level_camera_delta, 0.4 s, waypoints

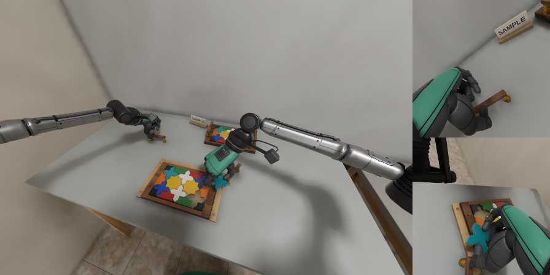R 36 413 248, 2 100 0, -89 2 -45, 17, tips 17 24 107, 17 67 108, 6 44 63, -10 41 57, -22 41 52. L -249 417 513, 2 100 8, -23 8 -97, 14, tips 17 -26 107, 17 -67 108, 6 -43 74, -10 -40 66, -22 -39 60. Base. Head 6 33. Camera 467, -1 66 75, 100 1 0

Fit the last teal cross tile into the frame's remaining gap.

R424521463500495501485t501510496i502489495m500500500r500502498l500501499 L500501500500500500501t500500499i500500501m500500500r500500500l500500500 B500500500 E500500
